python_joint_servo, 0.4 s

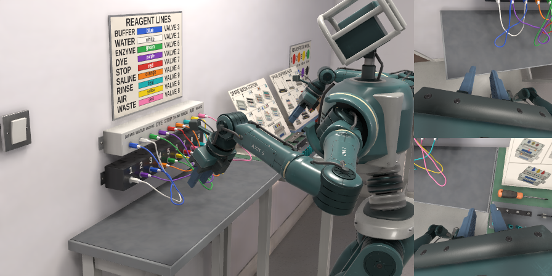R joints 86 108 -79 130 94 -60 3, 367 -396 1042, 53 19 -82, 34 -94 0, 31. L joints 122 110 -108 130 89 -71 2, 369 396 1041, 54 -20 -81, -34 -94 1, 30. Torso joints 403. Base. Camera -234 1564 1516, 43 -86 -26, -90 -45 1
right.servo_j([1.506, 1.889, -1.384, 2.271, 1.636, -1.051, 0.051])
right.gripper.move(0.031)
left.servo_j([2.134, 1.911, -1.887, 2.263, 1.558, -1.235, 0.043])
left.gripper.move(0.030)
torso.move(0.403)
base.move(0.000, 0.000, 0.000)

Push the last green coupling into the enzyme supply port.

finish()
